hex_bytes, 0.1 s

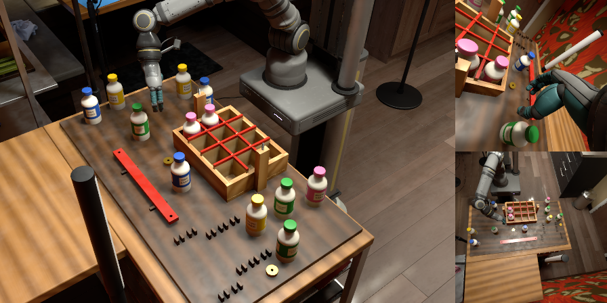R -189 817 1073, 0 100 0, 10 0 -100, 37, tips 13 15 104, 20 64 105, 6 64 106. Base. Camera 977, 0 68 73, 100 0 0

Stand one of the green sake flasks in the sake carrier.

7687B58238028077F28AF800800800800800800800800800800800800
